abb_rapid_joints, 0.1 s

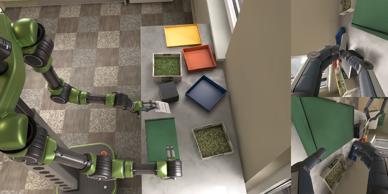R joints 8 27 64 13 -93 -94, 631 -159 162, 4 79 -61, 3 61 79, 64, tips 0 -42 145, 12 40 146, -12 40 147. L joints -15 -8 100 -11 -62 20, 591 144 163, 95 5 -31, -31 -1 -95, 0, tips 0 7 144, 12 -6 146, -12 -6 147. Torso joints 757. Base. Camera 512 -622 1634, 2 50 -87, 99 -12 -5
T_ROB_R: MoveAbsJ [7.6,27.2,64.4,12.6,-92.6,-94.5], vmax, fine, tool0;
T_ROB_R: g_MoveTo 64.2;
T_ROB_R: Set_thumb [0.0,-41.6,145.4];
T_ROB_R: Set_index [11.5,39.6,146.4];
T_ROB_R: Set_middle [-11.5,39.9,146.6];
T_ROB_L: MoveAbsJ [-15.1,-7.8,100.2,-11.0,-62.1,20.4], vmax, fine, tool0;
T_ROB_L: g_MoveTo 0.0;
T_ROB_L: Set_thumb [0.0,7.1,144.4];
T_ROB_L: Set_index [11.5,-6.3,146.1];
T_ROB_L: Set_middle [-11.5,-5.6,146.6];
Set_torso [757.5];
Set_base [0.0,0.0,0.0];

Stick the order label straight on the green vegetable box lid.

T_ROB_R: g_MoveTo 64.6;
T_ROB_R: Set_thumb [0.0,-41.3,145.4];
T_ROB_R: Set_index [11.5,39.6,146.5];
T_ROB_R: Set_middle [-11.5,39.5,146.7];
T_ROB_L: MoveAbsJ [-25.8,-6.7,99.6,-15.0,-64.3,28.6], vmax, fine, tool0;
T_ROB_L: Set_thumb [0.0,0.3,141.2];
T_ROB_L: Set_index [11.5,-0.8,143.7];
T_ROB_L: Set_middle [-11.5,0.5,143.1];
